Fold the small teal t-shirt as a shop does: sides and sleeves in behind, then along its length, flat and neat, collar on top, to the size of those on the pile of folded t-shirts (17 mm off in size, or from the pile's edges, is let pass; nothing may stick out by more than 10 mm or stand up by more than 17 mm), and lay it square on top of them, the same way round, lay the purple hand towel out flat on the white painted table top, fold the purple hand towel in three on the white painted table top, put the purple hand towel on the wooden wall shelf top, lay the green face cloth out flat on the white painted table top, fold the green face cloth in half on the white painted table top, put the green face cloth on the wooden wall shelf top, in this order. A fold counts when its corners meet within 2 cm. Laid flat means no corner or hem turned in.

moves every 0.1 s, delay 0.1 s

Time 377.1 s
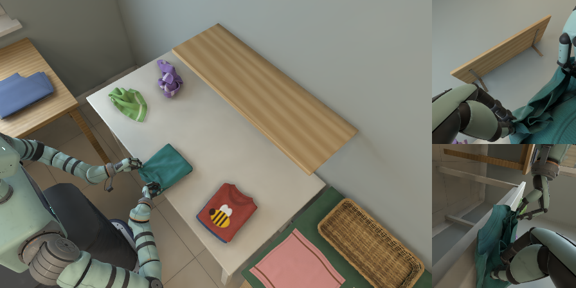C559 R436812373565553555439492579000t513533606i519544606m503543606e442768263 L411812402576562521449576461000t511466605i519459605m503463604e297789409

R500501491503500496500
R499501493502500497500 L500500500
hold
L499499500
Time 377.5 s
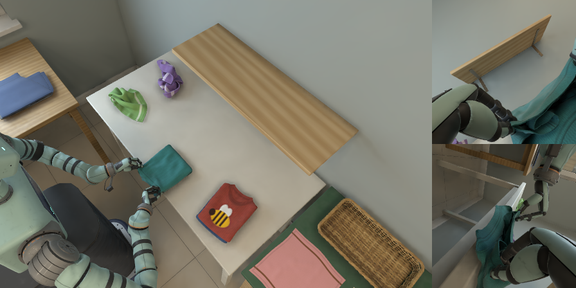C559 R436813369567547557439493579000t513533606i519544606m503543606e439770259 L411812402576562521449576461000t511466605i519459605m503463604e298789409

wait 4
Rt502519493i498489495m501495497
R499499500t501507496i499498498m500503498
R499500500t500494499i499509500m500511500
Rt500489499i500512499m500513499
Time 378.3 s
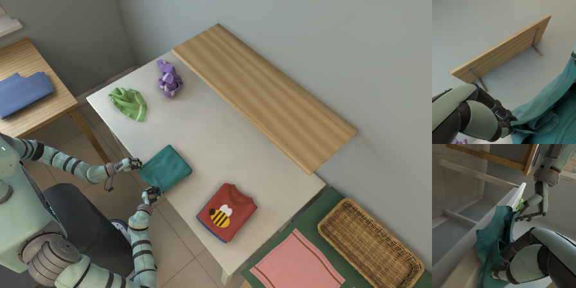C559 R436813369567547557439492579000t512533605i518545606m503545605e439770259 L411812402576562521449576461000t511466605i519459605m503463604e298789409

R500500499t500487500i500512499m500512500
Rt500492500i500507500m500506500
Rt500497500m500502500
R499499500
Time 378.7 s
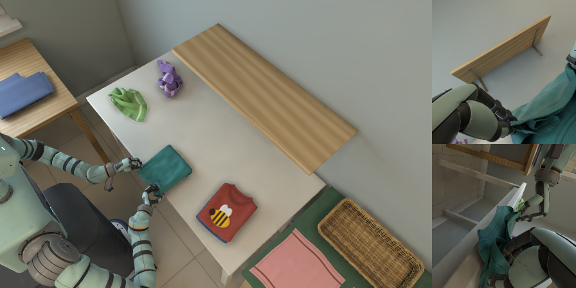C559 R436813369567547557439492579023t512522604i518557605m503557605e439770259 L411812402576562521449576461000t511466605i519459605m503463604e298789409

Ri500499500
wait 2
R497498497
R494497495
R491496493
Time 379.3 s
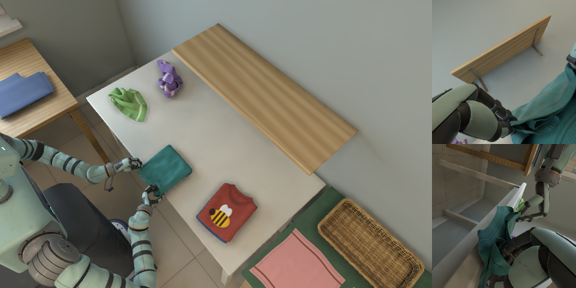C559 R436813369567547557439493579023t513522604i518557605m503557605e438770258 L411812402576562521449576461000t511466605i519459605m503463604e298789409

R488496491
R487496490
R487496491
R489497493
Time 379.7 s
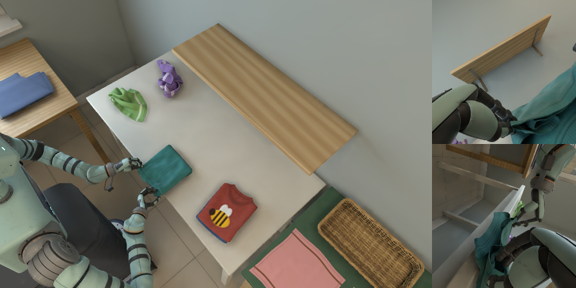C559 R431812365567547557439493579023t513522604i518557605m503557605e436770255 L411812402576562521449576461000t511466605i519459605m503463604e298789409

R492498495
Re500499499
hold
R500498500
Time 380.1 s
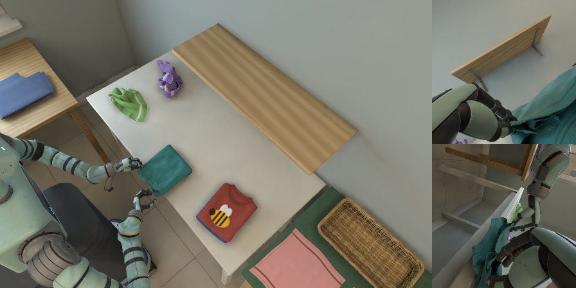C559 R428812363567547557439493579023t513522604i518557605m503557605e436770254 L411812402576562521449576461000t511466605i519459605m503463604e298789409

hold
hold
hold
R498499499503500502500t500494500i500506500m500506500
R498499499506499505500t500489500i500512500m500511500
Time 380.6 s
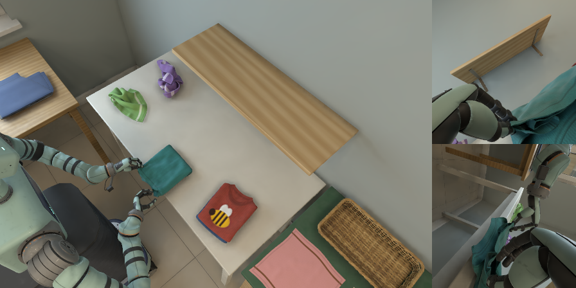C559 R428811363567547557439492579023t513521604i518557605m503557605e435771253 L411812402576562521449576461000t511466605i519459605m503463604e298789409

R497499498509498507500t500484500i500516500m500516500
R496499498512497509500t500482500i500518500m500517500
R495499499513496511500t500483500i500517500m500517500
R496500499513496511500m500511500
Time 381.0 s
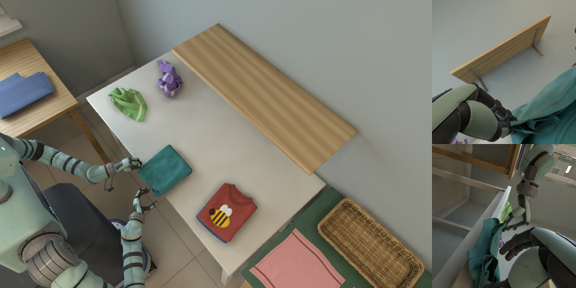C559 R427812363559546567438472574059t512504605i518576606m503575605e422778246 L411812402576562521448576461000t511466605i519459605m503463604e298789409

R497502497512497511500
R498504496512498512500e423531510
R499502498512499512500e443522516
R499501499512500513500
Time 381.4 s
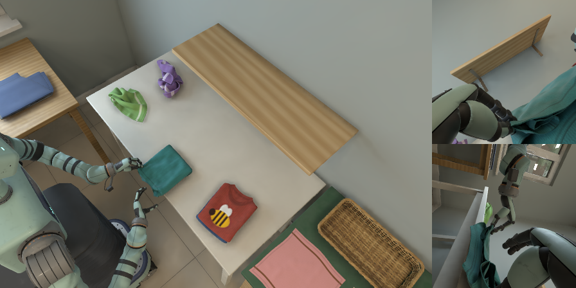C559 R426813362547543577443449564076t512495605i518584606m503583605e392791248 L411812402576562521449576461000t511466605i519459605m503463604e298789409

R499500500510502514500
R499499501508505515500
R499500501507506515500
R498501501507505515500
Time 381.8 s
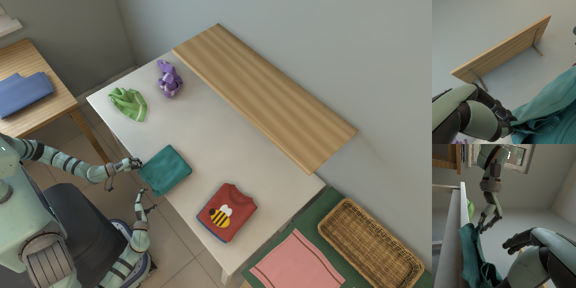C559 R425814363541541581459429557076t512495605i518584606m503583605e382794253 L411813402576562521448576461000t511466605i519459605m503463604e298789409

R499500501507505515500
R499501500507505515500
R499501500507505515500
R499500500507505516500
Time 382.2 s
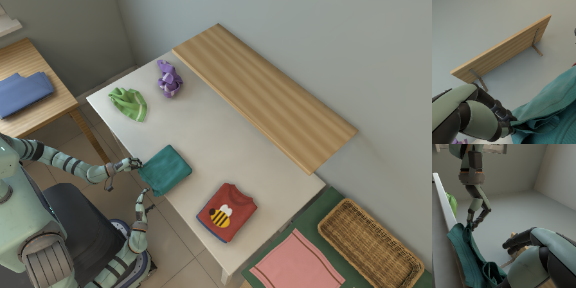C559 R425815363538542583482416551076t512495605i518584606m503583605e375795258 L411813402576562521449576461000t511466605i519459605m503463604e298789409

R499501500507505516500
R498501500507505515500
R499501500507506515500
R499501500507506515500
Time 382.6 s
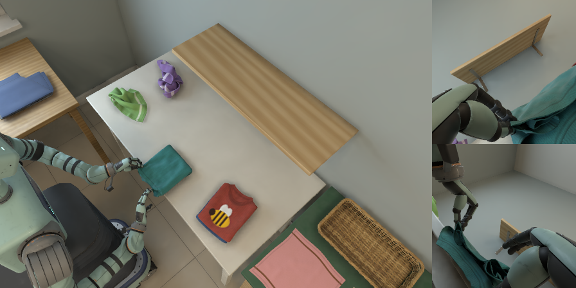C559 R425816363534542584506410542076t512495605i518584606m503583605e368795262 L411813402576562521449576461000t511466605i519459605m503463604e298789409

R499502500507505514500
R499503501507506512500
R500503503507509505500
R502504505505512497500e484499526
